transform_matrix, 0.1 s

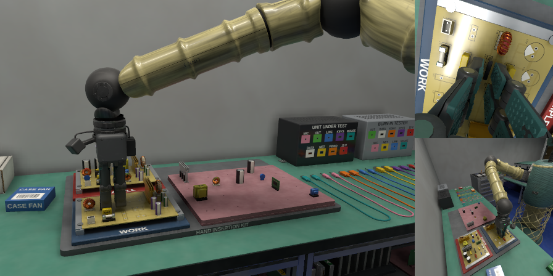R 811 26 62, 0 0 -100, 97 -25 0, 13. Camera 144 251 359, 80 -56 -23, -57 -82 3
matrix: 0.246 0.969 0.002 0.811 0.969 -0.246 -0.004 0.026 -0.003 0.003 -1.000 0.062; gripper: 0.013

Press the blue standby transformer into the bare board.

matrix: 0.246 0.969 0.002 0.811 0.969 -0.246 -0.004 0.027 -0.003 0.003 -1.000 0.074
